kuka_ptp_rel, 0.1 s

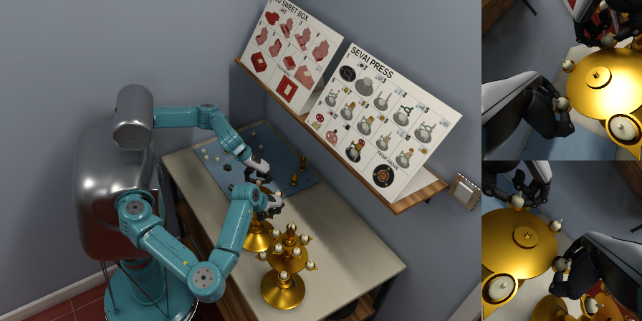R joints 91 60 -69 120 68 -76 42, 515 -226 219, 0 -1 -100, 96 30 0, 14, tips 17 27 106, 17 67 107, 6 45 63. L joints 90 6 -70 96 47 -94 61, 518 -65 219, 0 0 -100, -95 32 0, 14, tips 16 -26 107, 17 -66 108, 6 -45 63. Torso joints 248. Base. Camera 232 -1031 1347, 16 69 -71, 97 -23 -1

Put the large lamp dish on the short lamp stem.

R: PTP_REL {A1 0.11, A2 0.00, A3 0.08, A4 0.02, A5 0.14, A6 -0.13, A7 -0.01}
R: GRIP(0.4)
R: SET_thumb({thumb_x -3.0, thumb_y -7.0, thumb_z 2.0})
R: SET_index({index_x -1.0, index_y 5.0, index_z 2.0})
L: PTP_REL {A1 0.04, A2 0.16, A3 0.10, A4 0.22, A5 0.11, A6 -0.13, A7 0.00}
L: GRIP(0.3)
L: SET_thumb({thumb_x -1.0, thumb_y 8.0, thumb_z 3.0})
L: SET_index({index_x -1.0, index_y -6.0, index_z 2.0})
